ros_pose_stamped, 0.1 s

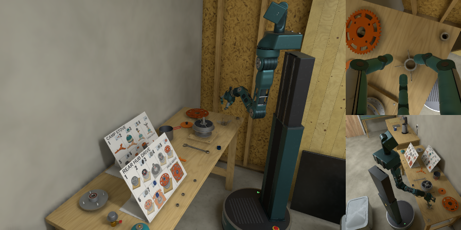R 202 -430 171, 14 -47 -87, -72 55 -41, 48, tips 0 -32 152, 28 16 152, -28 16 153. Base. Camera 691 1501 996, -2 -91 -42, -100 3 -2
pose: {position: {x: 0.2016, y: -0.4301, z: 0.1712}, orientation: {x: 0.402, y: -0.881, z: 0.249, w: 0.033}}
gripper: {position: 0.0479}
thumb: {thumb_x: 0.0000, thumb_y: -0.0324, thumb_z: 0.1525}
index: {index_x: 0.0277, index_y: 0.0160, index_z: 0.1521}
middle: {middle_x: -0.0280, middle_y: 0.0162, middle_z: 0.1527}
base: {forward: 0.0000, left: 0.0000, turn_left: 0.000}

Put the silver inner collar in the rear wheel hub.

pose: {position: {x: 0.1718, y: -0.4546, z: 0.1557}, orientation: {x: 0.344, y: -0.915, z: 0.208, w: 0.032}}
gripper: {position: 0.0484}
thumb: {thumb_x: 0.0000, thumb_y: -0.0319, thumb_z: 0.1526}
index: {index_x: 0.0279, index_y: 0.0164, index_z: 0.1522}
middle: {middle_x: -0.0284, middle_y: 0.0161, middle_z: 0.1528}
base: {forward: -0.0001, left: 0.0000, turn_left: 0.000}
